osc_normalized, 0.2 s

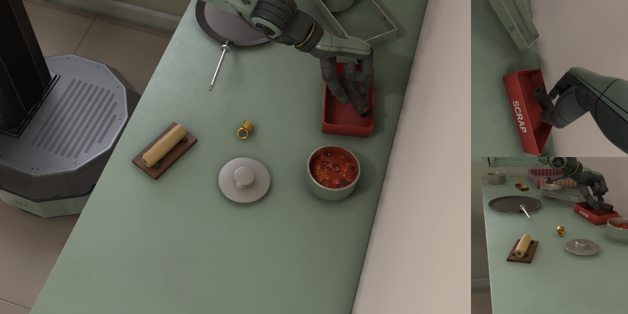R 948 -93 56, 44 -33 -83, 73 67 13, 12, tips 20 34 148, 22 75 150, 8 54 76, -13 52 67. Camera 1009 -949 1122, -19 49 -85, 93 36 0

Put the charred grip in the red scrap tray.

[0.003, -0.001, -0.098, 0.000, 0.000, 0.000, 1.00, 0.000, 0.000, 0.000, 0.000, 0.000, 0.000, 0.000, 0.000, 0.000, 0.000, 0.000, 0.000]
